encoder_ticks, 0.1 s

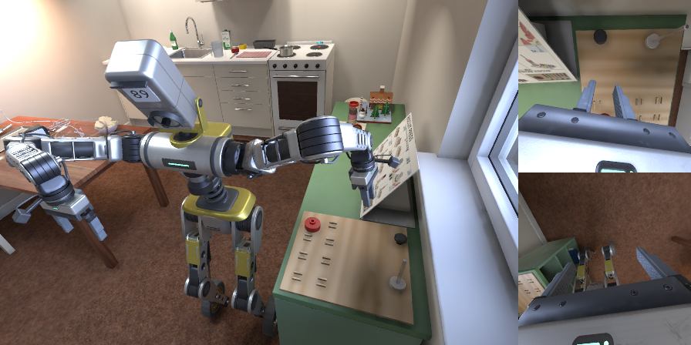R joints 116 44 -91 112 -66 99 -111, 373 -155 306, 0 0 -100, 0 -100 0, 110. L joints -40 138 -112 122 -98 -61 -100, -48 568 187, 7 24 -97, 96 -28 0, 32. Torso joints 431. Base. Camera 699 507 831, -75 -31 -59, -31 94 -10
3364,2547,1013,3318,1293,3169,790,110,1598,3614,775,3440,938,1358,916,32,431,0,0,2048

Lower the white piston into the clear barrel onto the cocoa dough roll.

3365,2547,1013,3320,1293,3169,792,110,1599,3612,774,3439,938,1357,915,32,431,46,0,2048
